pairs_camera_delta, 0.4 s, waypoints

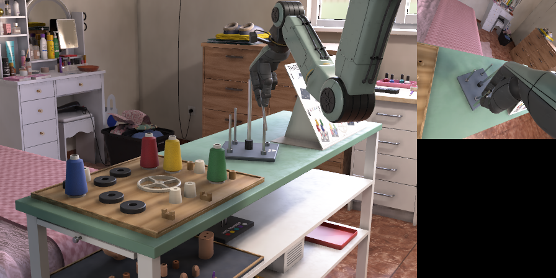R 156 -110 1560, 2 99 12, -33 -10 94, 0, tips 19 43 148, 22 64 150, 8 54 76, -13 52 68. Base. Camera 464, 1 -97 -25

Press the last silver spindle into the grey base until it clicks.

position x=+51 y=-7 z=+57 rotation rx=+3.5 ry=+15.6 rz=+4.1 thumb thumb_x=+1 thumb_y=+12 thumb_z=-4 index index_x=+2 index_y=-12 index_z=-4 middle middle_x=+0 middle_y=+0 middle_z=+0 ring ring_x=+0 ring_y=+0 ring_z=+0 | base forward=+0 left=+0 turn_left=+0.0
